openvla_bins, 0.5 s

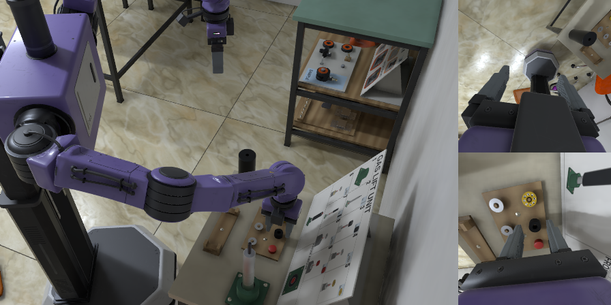R 136 207 1265, 1 69 73, 93 27 -26, 44. L -33 -263 1285, 1 68 73, 6 73 -68, 94. Base. Camera 1106, -1 -68 -73

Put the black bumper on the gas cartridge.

128 134 135 128 128 128 120 128 128 128 128 128 128 255 128 128 128
